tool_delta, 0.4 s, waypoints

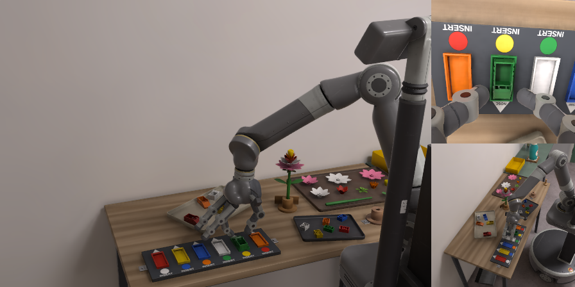R 73 782 1291, -6 100 -2, -93 -6 -35, 34, tips 0 -29 176, 30 124 158, 0 27 178, -30 124 158. Camera 845, 0 36 93, 100 0 0

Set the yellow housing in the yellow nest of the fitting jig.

R441495477500502484499t500500500i500500500m500500500r500500500
